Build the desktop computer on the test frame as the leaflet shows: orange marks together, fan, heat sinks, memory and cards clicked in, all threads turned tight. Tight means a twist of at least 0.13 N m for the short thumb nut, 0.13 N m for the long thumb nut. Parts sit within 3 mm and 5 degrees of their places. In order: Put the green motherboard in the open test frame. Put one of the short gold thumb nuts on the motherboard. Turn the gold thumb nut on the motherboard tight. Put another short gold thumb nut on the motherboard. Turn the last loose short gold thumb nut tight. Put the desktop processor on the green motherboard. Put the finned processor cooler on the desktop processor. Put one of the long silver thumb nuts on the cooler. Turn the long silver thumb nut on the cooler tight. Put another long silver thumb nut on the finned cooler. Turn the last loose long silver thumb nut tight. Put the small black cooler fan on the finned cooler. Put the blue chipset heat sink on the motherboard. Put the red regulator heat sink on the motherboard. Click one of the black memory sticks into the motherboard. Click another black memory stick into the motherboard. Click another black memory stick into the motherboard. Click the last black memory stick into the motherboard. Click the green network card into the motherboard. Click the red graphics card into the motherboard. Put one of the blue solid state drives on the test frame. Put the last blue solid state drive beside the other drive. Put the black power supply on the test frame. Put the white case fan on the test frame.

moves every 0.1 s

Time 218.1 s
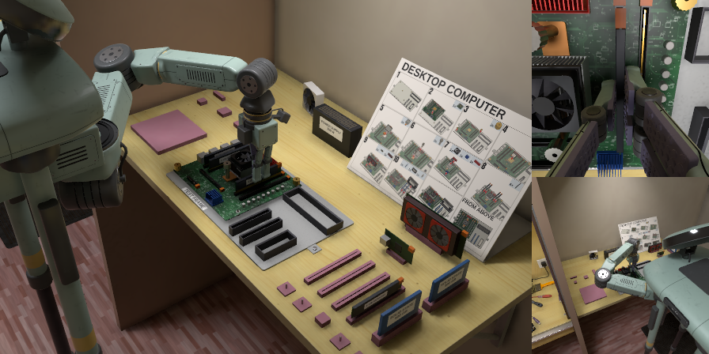C537 R498713545501600499558499419006e415664582

R500505500
R500505500
R500507500
R500509500
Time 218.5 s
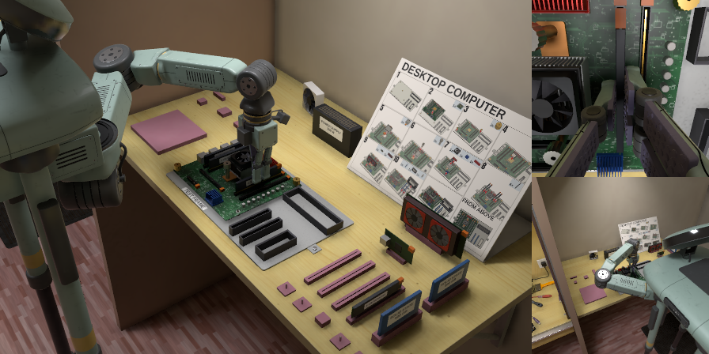C537 R498714545501600499559499419006e415665582

R500512500
R500513500
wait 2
R500510500
R500508500
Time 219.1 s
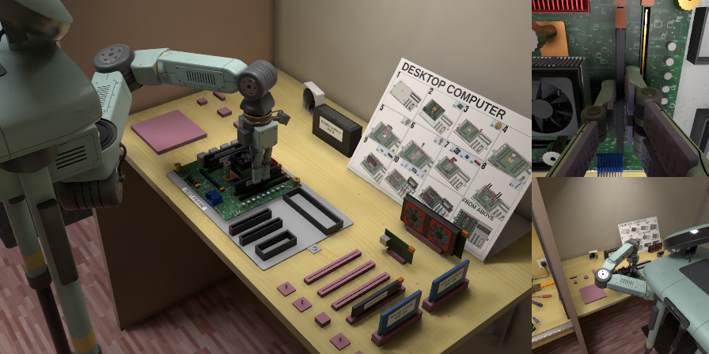C537 R498714545501600499559499419006e416665582

R500505500
R500502500500500500510
R500502500500500500505
hold
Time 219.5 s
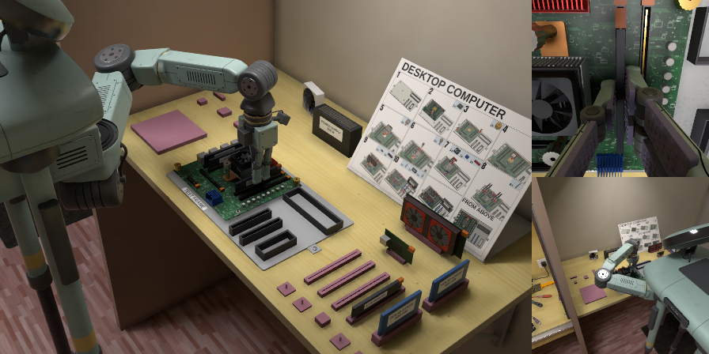C537 R498714545501600499559499419009e415665582

R500500500
R500497500
R500489499
R502480497500500500509
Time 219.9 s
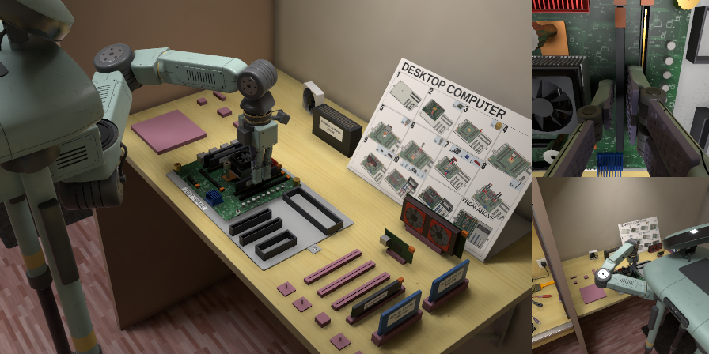C537 R498712545501600499559499419011e415664581

R510478484
R520480469e534486496
R528487456e548486493
R532493450e554487489
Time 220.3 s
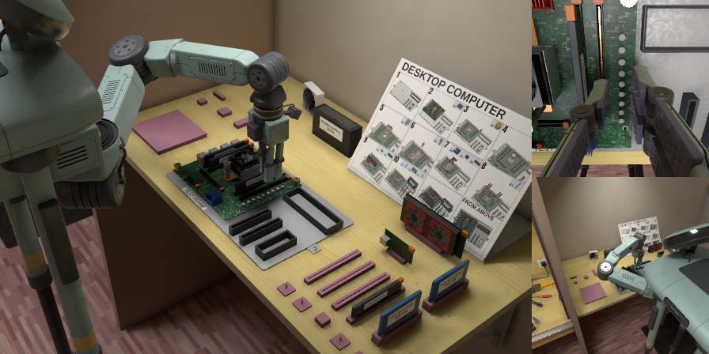C537 R505704533501600499559499419020e428657579

R533497446
R534498446500500500500
R534499445
R534498445
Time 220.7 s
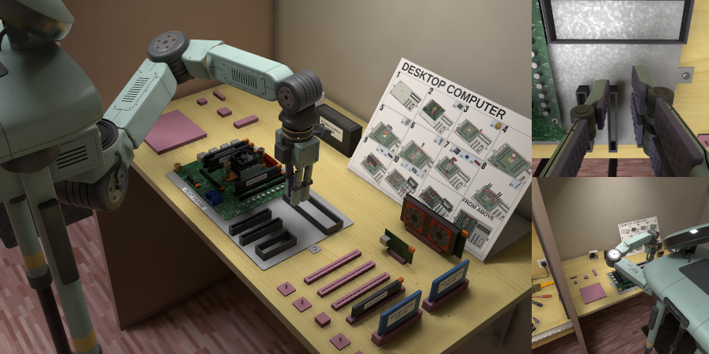C537 R520703510500600500558500419020e453652570

R534498445
R533498447e549497465
R534499446
R534499447
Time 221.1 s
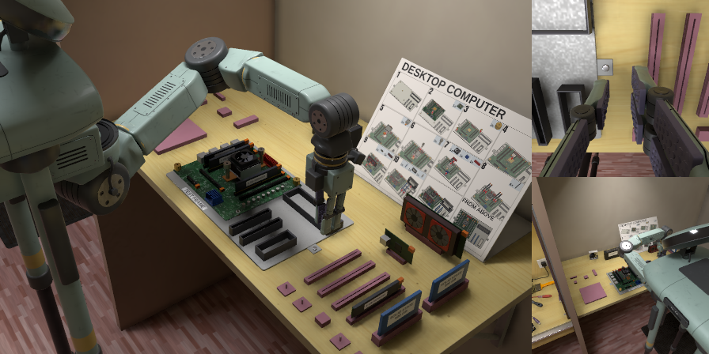C537 R534702486500600500559500419020e475649554

R534498446
R533499448
R533502448
R532506451
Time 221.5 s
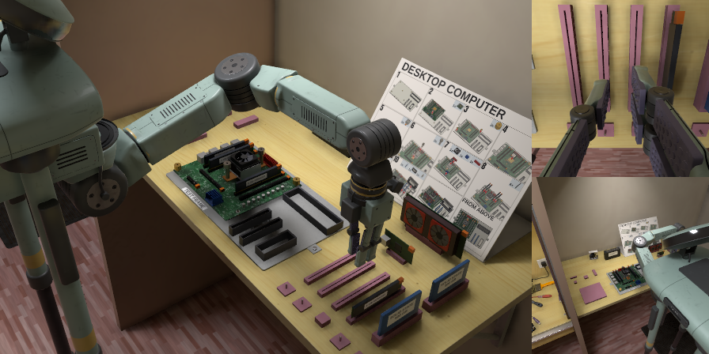C537 R548702463500600500558500419020e491649533

R522514466
R512520482
R505515494
R502505500500500500500
